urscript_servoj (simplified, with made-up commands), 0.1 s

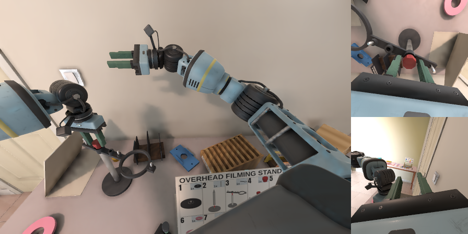R joints 105 26 -71 70 -31 39 -82, 607 9 583, 21 98 1, 89 -20 40, 40. L joints 112 26 -97 80 -80 90 -156, 533 144 304, 0 0 -100, 49 87 0, 44. Torso joints 500. Base. Head -21 35. Camera 119 -32 654, 76 -30 -58, -36 -93 0
right: servoj([1.8245, 0.4501, -1.2341, 1.2142, -0.5377, 0.6759, -1.4230])
right: rq_move(162)
left: servoj([1.9625, 0.4582, -1.6851, 1.3998, -1.4013, 1.5705, -2.7245])
left: rq_move(153)
set_torso([0.500])
set_base([0.000, 0.000, 0.0000])
set_head([-0.3699, 0.6135])

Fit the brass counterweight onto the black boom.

right: servoj([1.8237, 0.4499, -1.2341, 1.2134, -0.5375, 0.6762, -1.4235])
left: servoj([1.9618, 0.4578, -1.6848, 1.3992, -1.4013, 1.5713, -2.7329])
